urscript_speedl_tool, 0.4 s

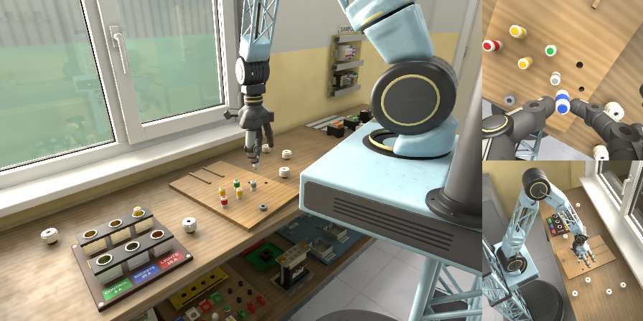R 28 396 911, 0 100 0, 32 0 95, 16, tips 0 -21 176, 30 105 171, 0 18 178, -30 106 171. Camera 544, -2 41 91, 100 5 0

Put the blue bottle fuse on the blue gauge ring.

speedl(in_tool([0.100, -0.204, -0.009, 0.00, 0.01, -0.02]), a=5)
rq_move(253)
set_thumb([0.000, 0.000, 0.000])
set_index([0.000, -0.014, 0.006])
set_middle([0.000, 0.000, 0.000])
set_ring([0.000, -0.007, 0.005])
